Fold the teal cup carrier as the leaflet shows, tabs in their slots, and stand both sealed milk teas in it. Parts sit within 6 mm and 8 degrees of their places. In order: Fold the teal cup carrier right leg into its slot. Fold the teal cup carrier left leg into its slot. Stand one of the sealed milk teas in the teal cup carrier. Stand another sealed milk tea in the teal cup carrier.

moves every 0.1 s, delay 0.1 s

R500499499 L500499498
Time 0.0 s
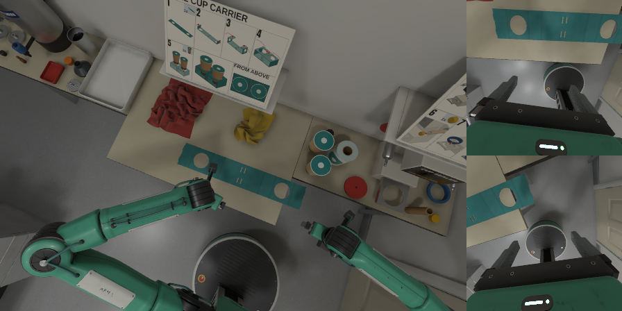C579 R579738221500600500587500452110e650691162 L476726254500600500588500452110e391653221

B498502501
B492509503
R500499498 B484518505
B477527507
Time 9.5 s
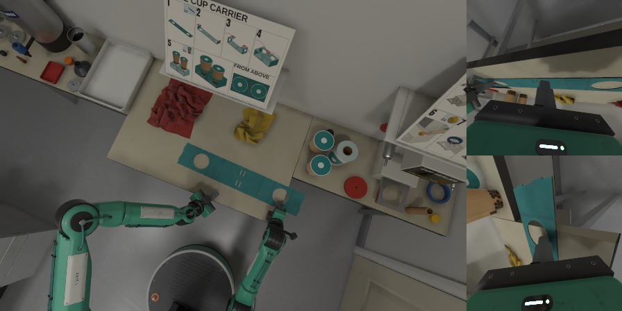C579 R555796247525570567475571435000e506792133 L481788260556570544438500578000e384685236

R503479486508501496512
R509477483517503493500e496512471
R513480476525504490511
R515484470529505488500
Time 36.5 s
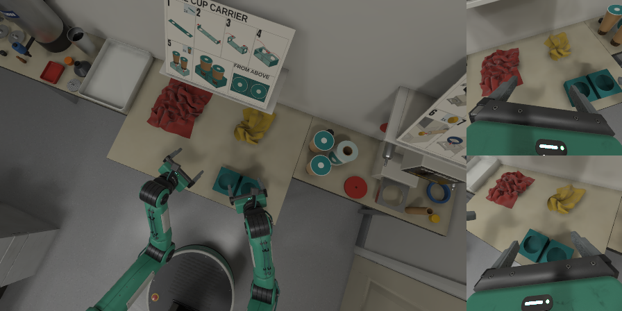C579 R511743268484571569597500523110e531765161 L462734288543571556568515428110e422769198

L517501495488500496500e499488513
hold
L499499499
L499499499500500500500
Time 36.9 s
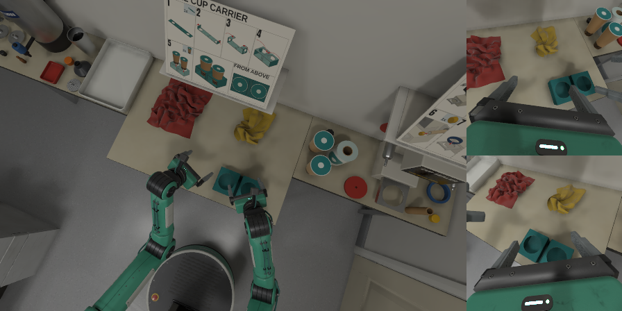C579 R511743268484571569597500523110e531765161 L468735286547576544569500427110e424763203

hold
B506496496
B515490488
B526482480
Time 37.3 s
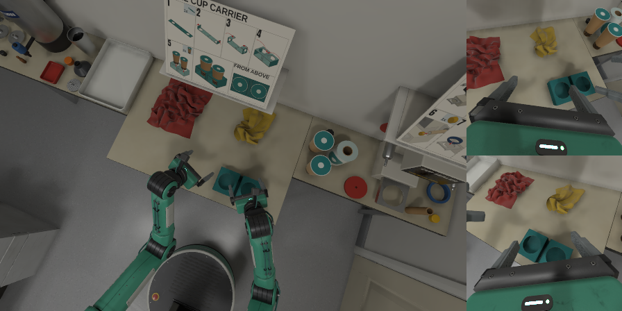C579 R515742268485571569598500521110e534765161 L473734287548576543567500426110e429763206

B535475474
B543470468
B548467463
B551465461
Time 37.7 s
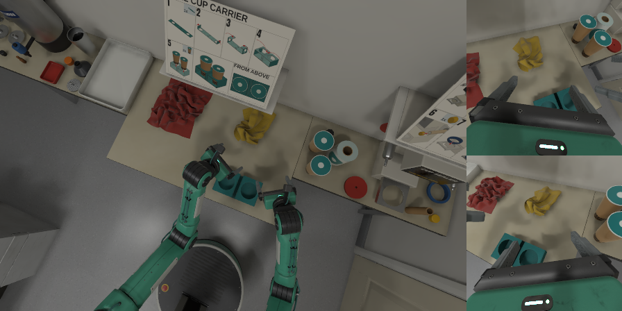C579 R545743271490571570599500514110e551765162 L504735294551577539562500421110e448763213

B550464462
B546466464
B541470468
B535476473
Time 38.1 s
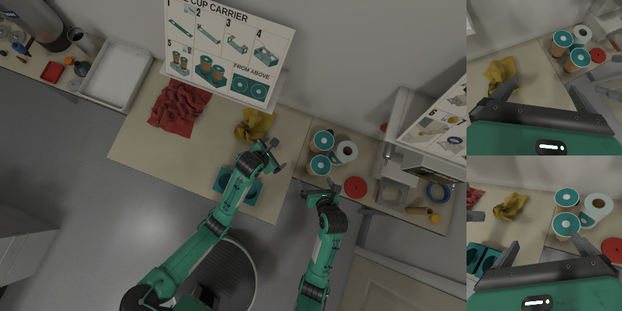C579 R585743270498571571600500503110e579765162 L547735297555577534552500415110e483763224

B526483480
B515490488
hold
hold
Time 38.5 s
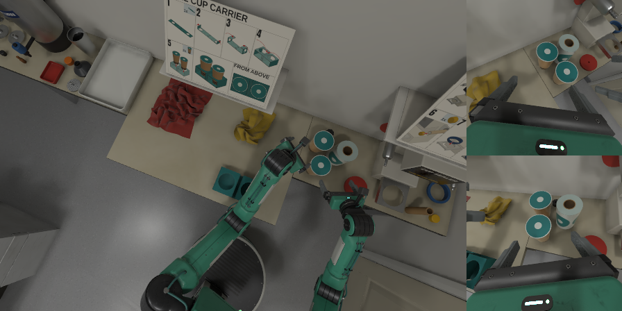C579 R604743269501571571600501498110e595765160 L567735298556577531548500412110e502763228

hold
hold
hold
hold
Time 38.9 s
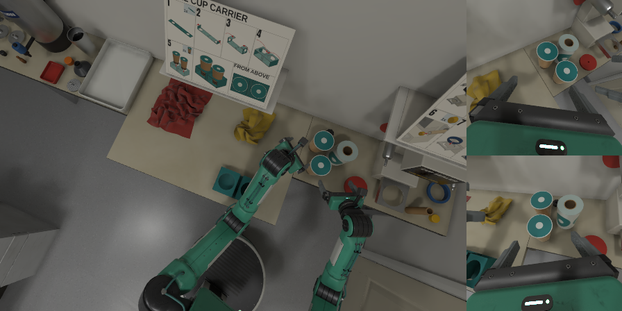C579 R603743268502571571600500498110e595765160 L566735297556577531548500412110e502763228

hold
hold
hold
hold
R498505506 L509506504
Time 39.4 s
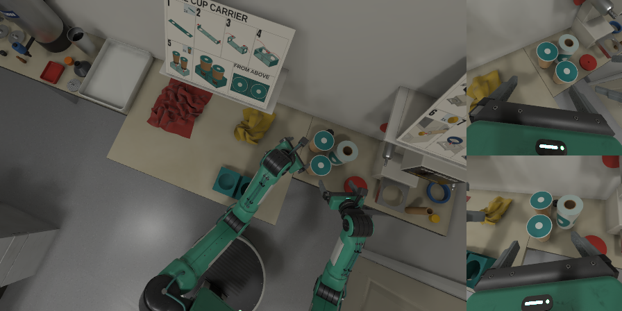C579 R603743269502571571600500498110e595765160 L566735297556577531548500412110e502763228

R496511514 L520513510
R494518523 L531520516
R494522528 L537524519
R493524530 L541526520
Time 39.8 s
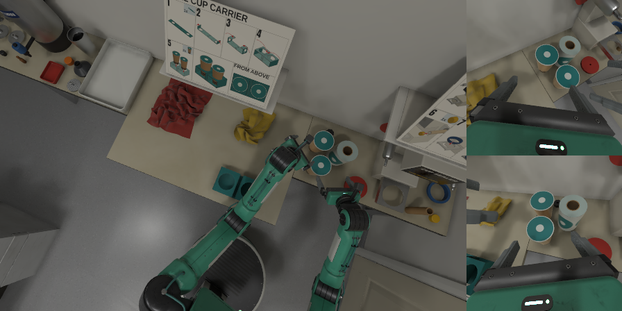C579 R601748274501571571600500498110e593765162 L574740302556577531548500412110e503762229

R492523528 L542526520
R493518523 L541526520
R496513517 L539525519
R497506509 L533521516501501500500
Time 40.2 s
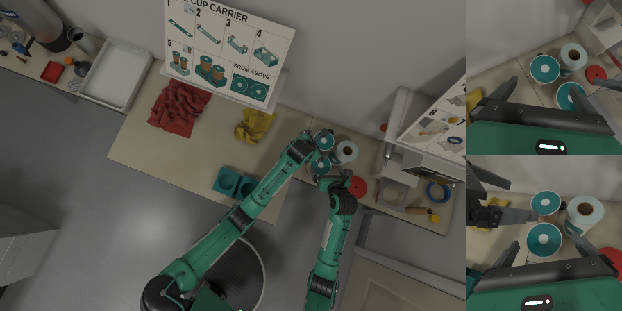C579 R599758287501571570600500498110e588763167 L592752311556577530548500412110e507755231

L525515512
L514507506
hold
R500499499
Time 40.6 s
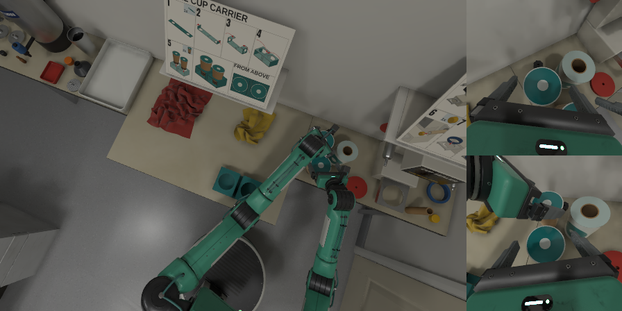C579 R598760289501571571600500498110e587763168 L603760316556577530547500412110e510746235

hold
R500501499500501500497 L499500500500500499497
R499509501 L501509501
R498518503500500500497 L502519502500500500497
